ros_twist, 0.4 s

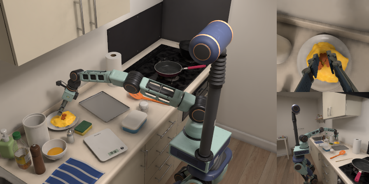R 799 279 79, 37 28 -89, 59 -81 -1, 26. Base. Camera -483 1178 1194, 51 -66 -55, -79 -61 0

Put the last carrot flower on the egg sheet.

twist: {linear: {x: 0.005, y: 0.014, z: -0.044}, angular: {x: 0.00, y: -0.01, z: 0.00}}
gripper: {position: 0.042}
cmd_vel: {linear: {x: 0.000, y: 0.000}, angular: {z: 0.000}}
